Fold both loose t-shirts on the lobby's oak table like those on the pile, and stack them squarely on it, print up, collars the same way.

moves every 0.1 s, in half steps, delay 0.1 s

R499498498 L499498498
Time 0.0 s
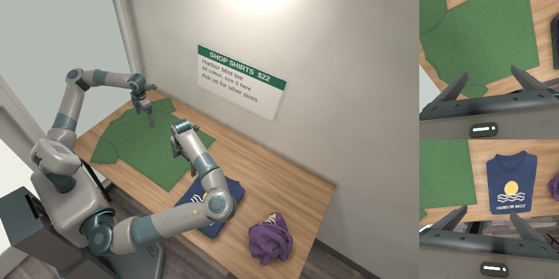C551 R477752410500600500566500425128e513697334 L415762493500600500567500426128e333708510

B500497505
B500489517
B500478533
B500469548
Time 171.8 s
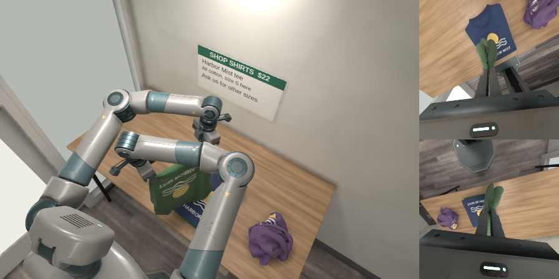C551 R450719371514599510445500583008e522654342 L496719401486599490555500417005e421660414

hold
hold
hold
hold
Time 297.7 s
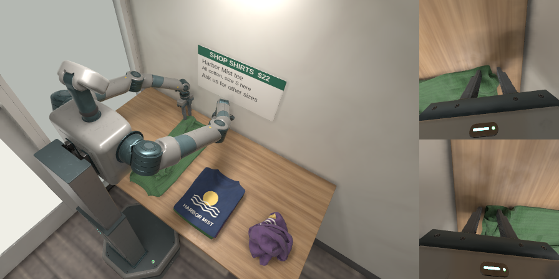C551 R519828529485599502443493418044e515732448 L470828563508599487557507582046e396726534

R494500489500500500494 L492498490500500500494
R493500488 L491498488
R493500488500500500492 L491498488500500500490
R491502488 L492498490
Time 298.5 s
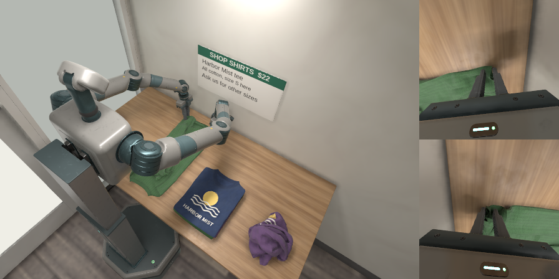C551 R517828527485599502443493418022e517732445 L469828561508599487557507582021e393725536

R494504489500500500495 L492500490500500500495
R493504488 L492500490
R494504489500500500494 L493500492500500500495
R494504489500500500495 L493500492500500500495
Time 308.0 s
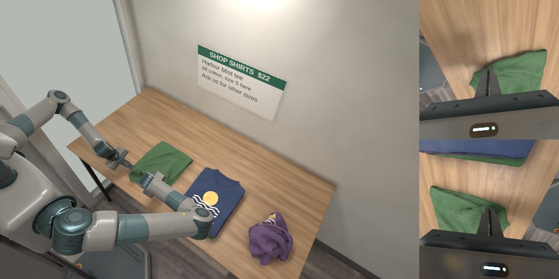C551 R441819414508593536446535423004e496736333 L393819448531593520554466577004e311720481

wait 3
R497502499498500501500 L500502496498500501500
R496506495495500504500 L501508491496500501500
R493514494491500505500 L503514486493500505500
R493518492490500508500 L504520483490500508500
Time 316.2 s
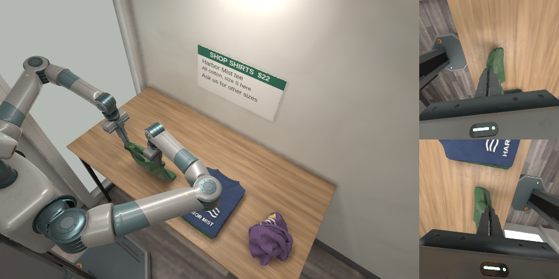C551 R443759419491599510443503418005e502697345 L396759452513599494557497582004e310674484

R461402459493500505500 L459404460493500505500
R456404452 L455404453493500505500
R453410449493498505500 L453408449493500505500
R453416449 L453416449495500504500e474450486
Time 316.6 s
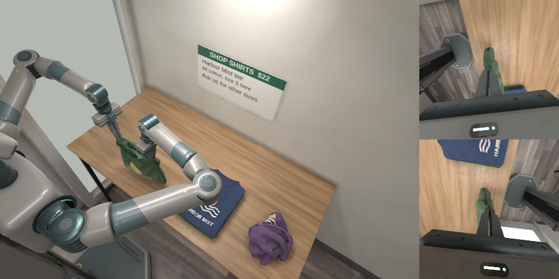C551 R437744413488599508443500418005e502689346 L390744446511599491557501582004e305666482

R456426450493500505500 L456426452495500504500
R460436455 L460436457495500504500
R469452463 L470452464
R477464472496500501500 L477466472
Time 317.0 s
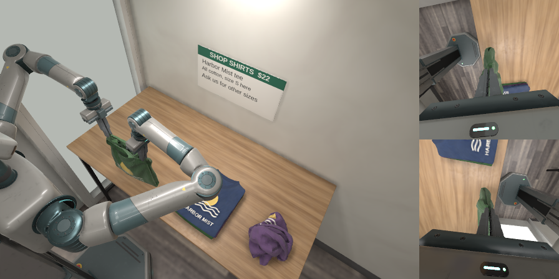C551 R431732406486599505443496418005e501682346 L384732438509599489557504582004e301658480

L485480482
R493488492
hold
hold
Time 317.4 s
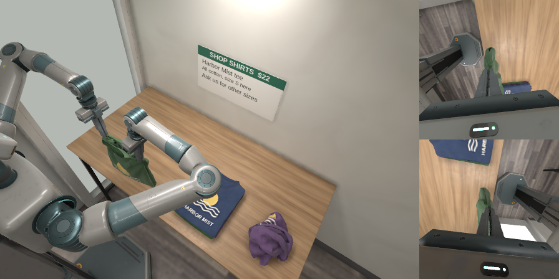C551 R428729403486599504443495418005e501679347 L382729436509599488557505582004e299656480

hold
hold
hold
R499498496
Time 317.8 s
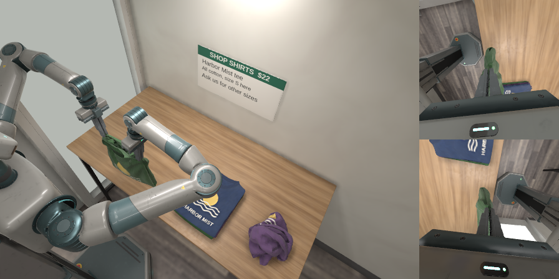C551 R428729403486599503443495418005e501679347 L382729436509599488557505582004e299656479

hold
hold
R497498497
hold
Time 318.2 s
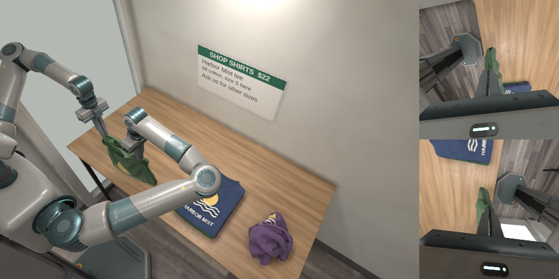C551 R428729403486599503443495418005e501679347 L382729436509599488557505582004e299656479

hold
hold
hold
hold
hold
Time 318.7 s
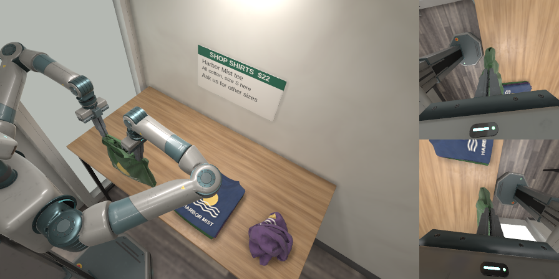C551 R428729403486599503443495418005e501679347 L382729436509599488557505582004e299656479

hold
hold
hold
B500497500
B502490500
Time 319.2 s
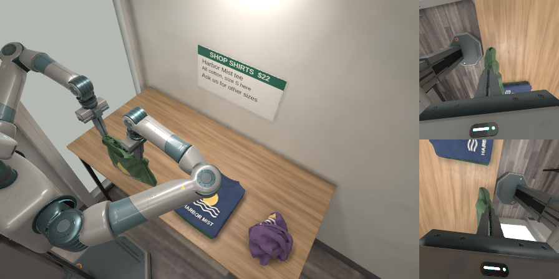C551 R428729403486599503443495418005e501679347 L382729436509599488557505582004e299656479

B504481500
B506471500
B507462500
B509453500
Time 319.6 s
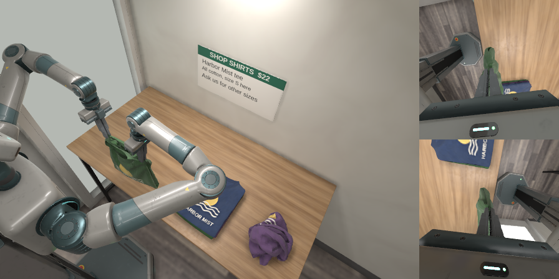C551 R434729401486599503443495418005e508679344 L387729433509599488557505582004e306656476

B511446500
R500498496 B512441500
B512437500
B513434500
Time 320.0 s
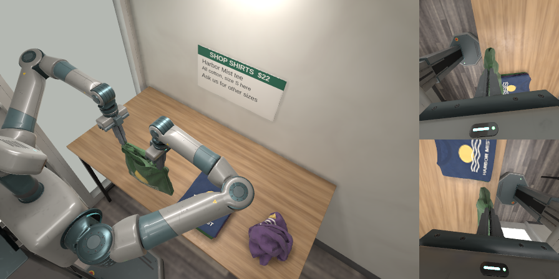C551 R456729391486599503443495418005e529679335 L409729424509599488557505582004e327656467

B513432500
B513432500
B513434500
B513436500
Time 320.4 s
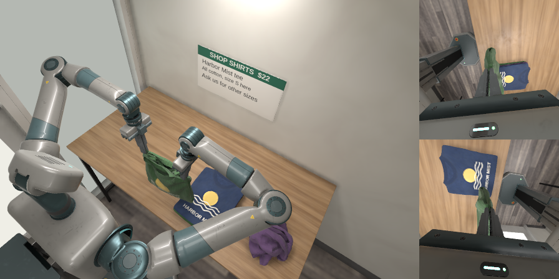C551 R483729379486599503443495418005e555679323 L436729412509599488557505582004e354656455

B512440500
B510446500
B509453500
B508460500
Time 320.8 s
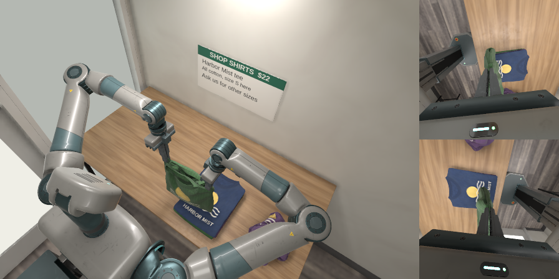C551 R508729368485599504443495418005e580679312 L461729401508599488557505582004e378656445

B506469500
B504479500
B502488500
hold
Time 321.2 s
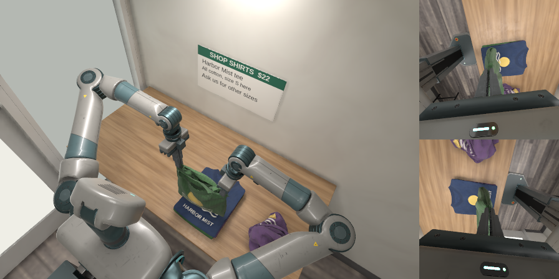C551 R521729362485599504443495418005e593678306 L474729395508599488557505582004e391656439

hold
hold
hold
hold
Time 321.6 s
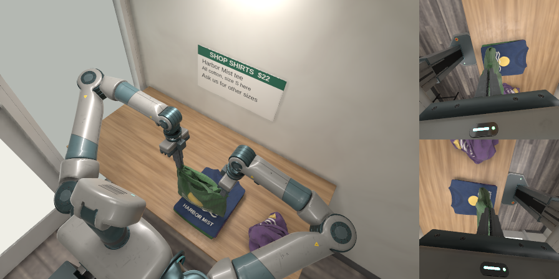C551 R521729362486599503443495418005e594678306 L474729395509599488557505582004e392656438

hold
hold
hold
hold
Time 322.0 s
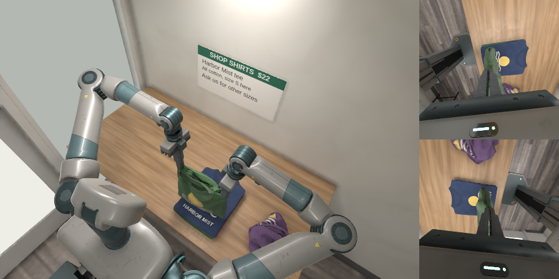C551 R522729362486599503443495418005e594679306 L475729395509599488557505582004e392656438

hold
hold
hold
hold
